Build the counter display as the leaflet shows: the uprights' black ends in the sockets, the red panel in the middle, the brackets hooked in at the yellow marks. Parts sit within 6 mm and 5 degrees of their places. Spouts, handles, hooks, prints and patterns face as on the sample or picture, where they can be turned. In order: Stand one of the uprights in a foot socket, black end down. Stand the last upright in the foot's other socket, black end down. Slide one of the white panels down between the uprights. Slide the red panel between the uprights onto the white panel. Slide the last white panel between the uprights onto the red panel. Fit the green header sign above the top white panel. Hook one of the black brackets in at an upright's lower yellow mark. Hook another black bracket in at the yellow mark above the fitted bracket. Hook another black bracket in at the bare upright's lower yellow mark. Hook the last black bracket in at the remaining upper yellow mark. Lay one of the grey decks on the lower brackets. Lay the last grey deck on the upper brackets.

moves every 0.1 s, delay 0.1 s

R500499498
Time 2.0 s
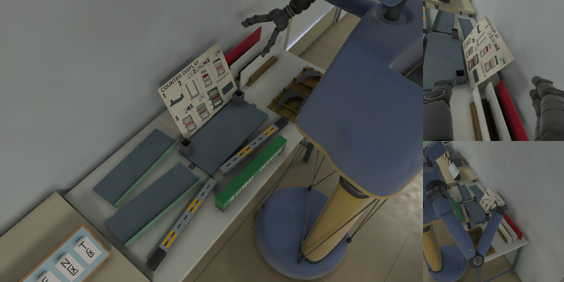C555 R549777599423561480456471585152t500408677i515590678m485590678e714765615

B498502501
B492508503
B483515506
B474523508
B466530511
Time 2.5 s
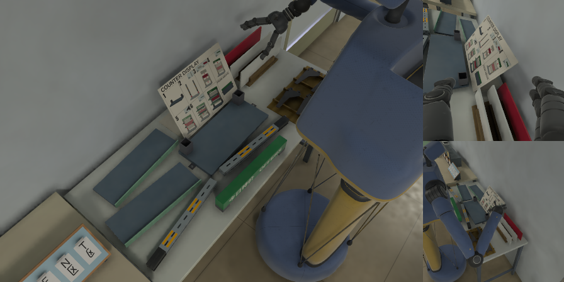C555 R547777592423561479455472585152t500408677i515590678m485590678e712765611

B459536513
B454540516
R500499500 B451543517
B449545517
B448546517
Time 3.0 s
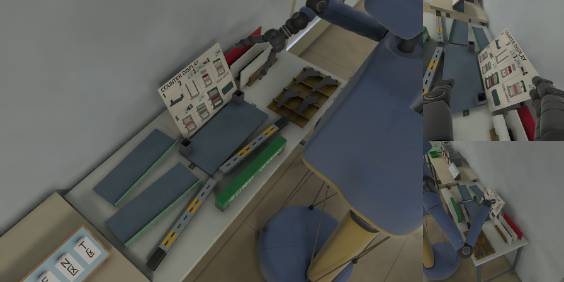C555 R540776556425561475450472582152t500408677i515590678m485590678e705765586

B449545517
B452542516
B456538515
B461534513
B469528510
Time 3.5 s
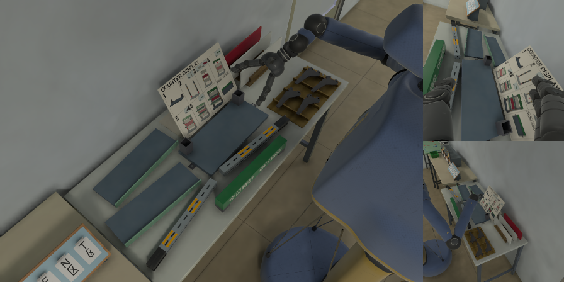C555 R535776517426561471446471579152t500408677i515590678m485590678e698765556

B477521508
B486513505
B494505502
hold
hold
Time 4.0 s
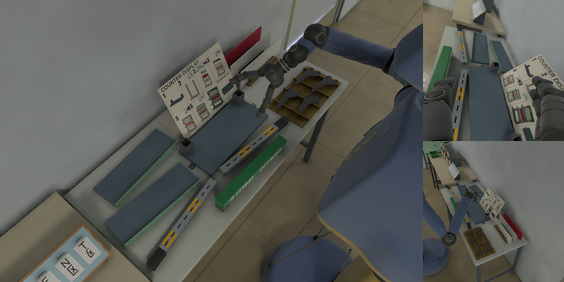C555 R534777504427561470444471578152t500408677i515590678m485590678e695765544

hold
hold
R492503484500499499500t500505500i500495500m500495500
R485510473500497498500t500512500i500488500m500488500
R480513468499497498500
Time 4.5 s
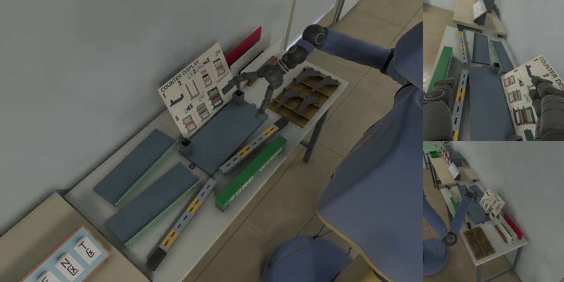C555 R532778501427561469443472577152t500411677i515587679m485587679e693766544

R480512469499497498500t500510499i500490499m500490499
R481512468499497498500t500507499i500490499m500490499
R482512467499497498500t500506500i500489500m500489500
R482511467499497498500t500506500i500488500m500488500
R481511468499497498500t500507500i500487500m500487500
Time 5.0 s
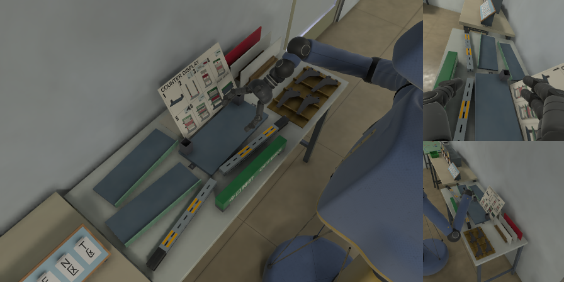C555 R522785485432563463438476575120t500426677i515569678m485569678e676775540

R481512468499497498500t500508500i500488500m500488500
R481513468499497498500t500508500i500488500m500488500
R481511468499498498500t500508500i500488500m500488500
R481511468499498498500t500509500i500488500m500488500
R481512468499498498500t500509500i500488500m500488500
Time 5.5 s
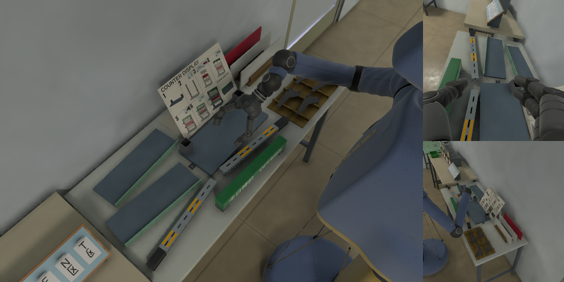C555 R512792469436565459434480572090t500437677i515551678m485551678e660783535

R481512468499498498500t500510500i500488500m500488500
R481512468499498498500t500509500i500489500m500489500
R481511467499497498500t500511500i500495500m500495500
R481511468499497498500t500512500i500496500m500496500
R482512468499498498500t500512500
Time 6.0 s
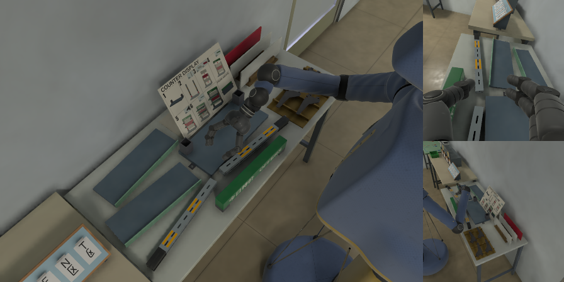C555 R502799453440566454430484569062t500452677i515537678m485537678e644789528

R482512468500498498500t500502500i500497500m500497500
R482512467500498498500t500508498i500492498m500492498
R482512467500498498500t500502500i500499500m500499500
R482512467500497497500t500511498i500494499m500494499
R482511468500497497500t500501501i500504501m500504501
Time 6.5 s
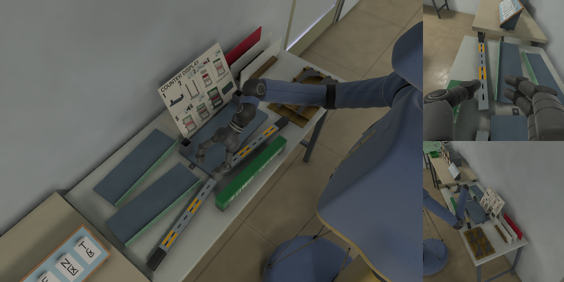C555 R492806436445568451426487566046t500463676i515531677m485531677e630794519

R482511468500498497500
R483512467501498497500
R482512467501497497500
R482512467501497497500
R482512467501497497500
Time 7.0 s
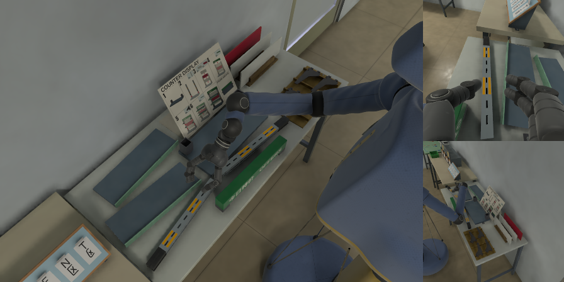C555 R483813420452571449422492562048t500464677i515534678m485534678e614795509

R483512467501498496500
R483512467501498496500
R483512467502497496500
R483513467502497496500
R483512467502497496500
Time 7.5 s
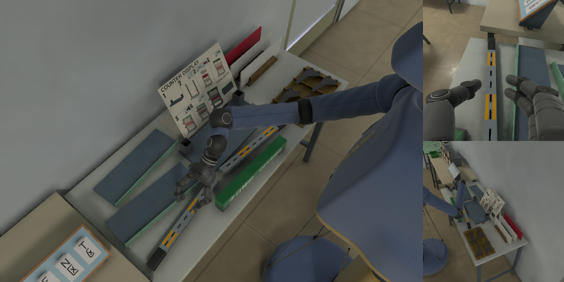C555 R473820403459575448419496558048t500464677i515534678m485534678e598794498

R484512469502497496500
R490506480
R497502492
hold
hold
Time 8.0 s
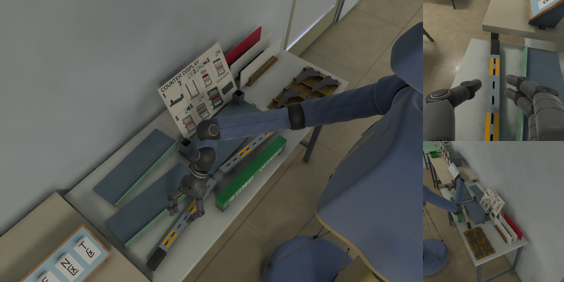C555 R468824393464578448417499555048t500464677i515534678m485534678e587792490

hold
hold
R500499497
hold
hold
hold
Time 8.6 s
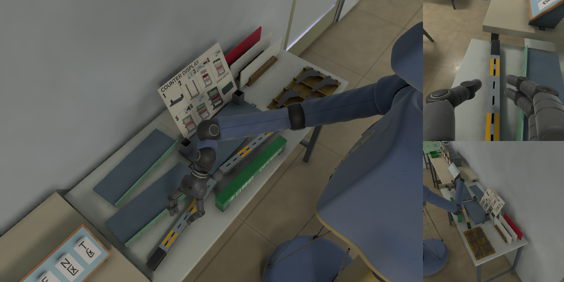C555 R468824393464578448417499555048t500464677i515534678m485534678e587792489

R499510499
R498522500
R498527500
R499526500
R500524499
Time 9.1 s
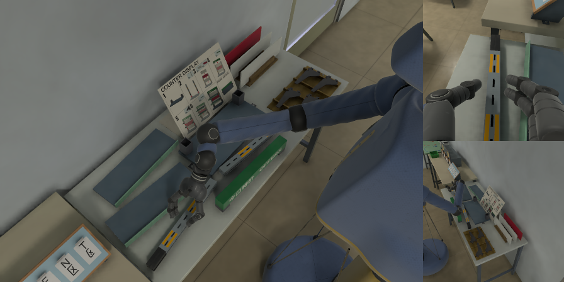C555 R468832393465578448417499555048t500464677i515534678m485534678e589795488

R500524499t500504500i500496500m500496500
R500518499t500505500i500495500m500495500
R500511499t500505500i500495500m500495500
R500505499t500505500i500495500m500495500
Rt500505500i500495500m500495500
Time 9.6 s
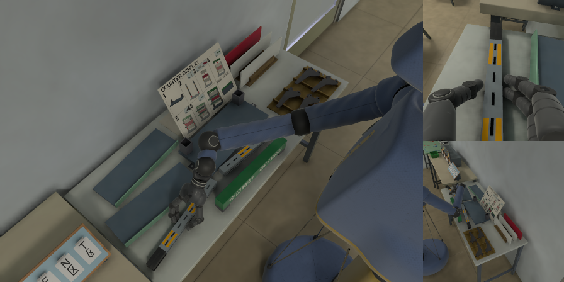C555 R467842393464578448417499555039t500468677i515530678m485530678e593798486

R500500499t500505500i500495500m500495500
Rt500505500i500499500m500495500
Rt500504499i500497499m500497499
Rt500513495i500490497m500490497
R501497499t500521491i500483494m500484494
R501484499t500524490i500481493m500481493
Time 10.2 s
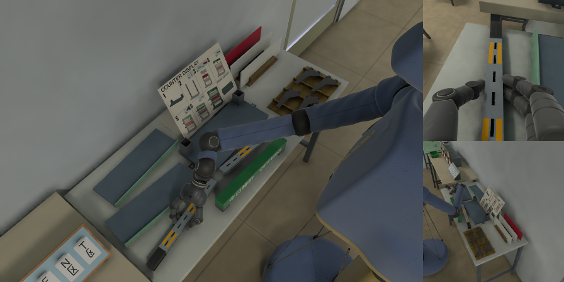C555 R467843393464578448417499555030t500474676i515526678m485526678e593798486

R502469499502499502500i500481493m500481493
R504460502506496506500i500481494
R507459507511493509500
R507461513515491510500
R504461517516491509500
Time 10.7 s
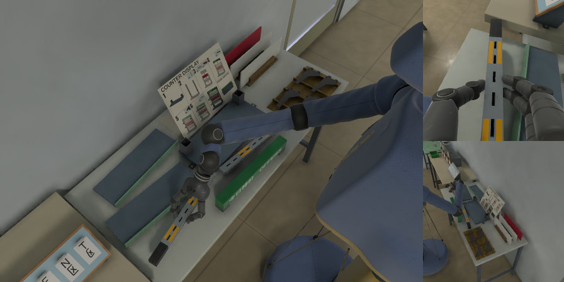C555 R469828395460579454414485549028t500475676i515526677m485526678e591794491

R503463519516491508500
R502463521517491507500
R500463524518490506500
R499463525518490506500
R499465526518490505500e476459522
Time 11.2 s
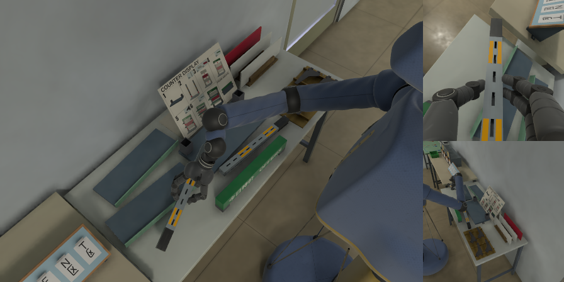C555 R470810408454584471412461526028t500474676i515525677m485525678e582780502

R500466526518491505500e475449526
R499467526518491504500e474437532
R498468526517491504500e475430532
R498469526517491503500e477427529
R499470526518491503500e479426524
